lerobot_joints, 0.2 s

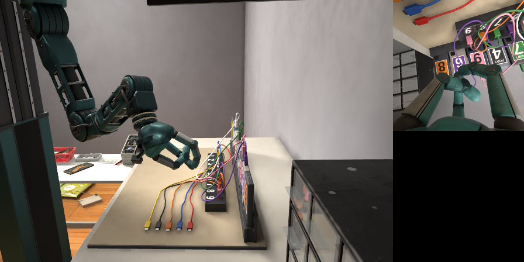R joints 24 21 105 -12 -96 -74, 579 -178 141, 72 16 -67, 32 79 53, 13, tips 0 28 103, 7 4 141, -7 4 141. Torso joints 731. Base. Camera 759 -858 436, -23 93 -27, 97 24 -3
{"j1.pos": 24.1, "j2.pos": 21.0, "j3.pos": 104.7, "j4.pos": -12.0, "j5.pos": -96.4, "j6.pos": -73.8, "grip.pos": 9, "thumb_x.pos": 0.0, "thumb_y.pos": 28.3, "thumb_z.pos": 102.6, "index_x.pos": 7.1, "index_y.pos": 4.1, "index_z.pos": 140.6, "middle_x.pos": -7.0, "middle_y.pos": 4.0, "middle_z.pos": 140.5, "t1.pos": 730.8, "forward.pos": 0.0, "left.pos": 0.0, "turn_left.pos": 0.0}

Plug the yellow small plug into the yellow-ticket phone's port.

{"j1.pos": 22.6, "j2.pos": 20.4, "j3.pos": 105.4, "j4.pos": -18.2, "j5.pos": -95.1, "j6.pos": -81.5, "grip.pos": 7, "thumb_x.pos": 0.0, "thumb_y.pos": 27.9, "thumb_z.pos": 102.1, "index_x.pos": 5.3, "index_y.pos": 3.2, "index_z.pos": 141.1, "middle_x.pos": -5.6, "middle_y.pos": 3.1, "middle_z.pos": 141.2, "t1.pos": 730.8, "forward.pos": -0.1, "left.pos": 0.0, "turn_left.pos": 0.0}
